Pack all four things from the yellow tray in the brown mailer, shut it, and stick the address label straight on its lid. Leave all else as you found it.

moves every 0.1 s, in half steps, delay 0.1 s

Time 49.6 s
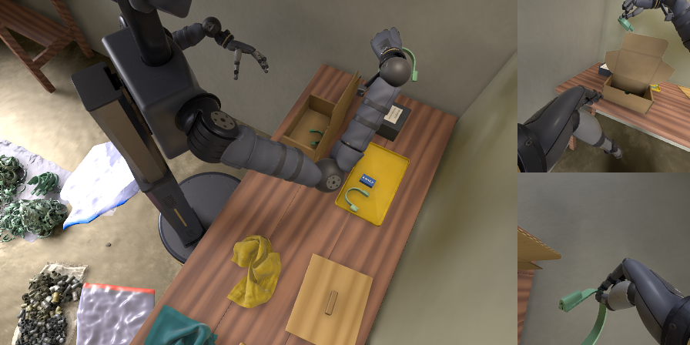C562 R590683452557563553454471584000t515536625i517550625m507544568r490541560l478540555e539706356 L484741485521566428402514485096t515512623i521394624m504394625r487393622l472395602e375734502

R419448543502510504500
R410460539502510504500
R403478531503512505500
R399496524502514508500
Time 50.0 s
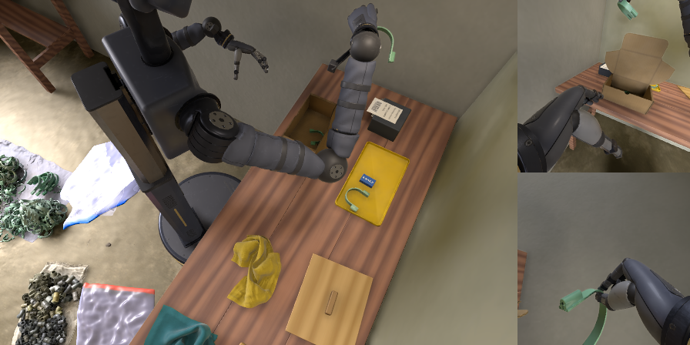C562 R571673461559563550461469587000t515536625i517550625m507544568r490541560l478540555e541703363 L484741485521566428402514485096t515512623i521394624m504394625r487393622l472395602e375734502

R400520512500516509500
R406540502498520510500
R419558493499522512500
R433574485499522512500t501508497e468556503
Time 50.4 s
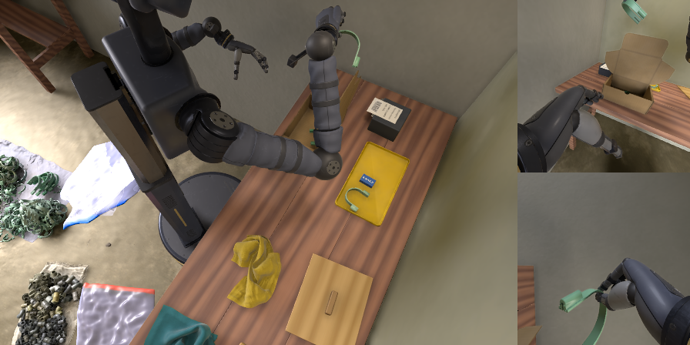C562 R550679463561567541476467591000t515536625i517550625m507544568r490541560l478540555e538708367 L484741485521566428402514485096t515512623i521394624m504394625r487393622l472395602e375734502

R453588480498524513500t501509497m500500499e460562494
R471594475496526514500i500498499r500500499l500500499
R488598473494528514500m500500498
R501598472494530514500r500501498
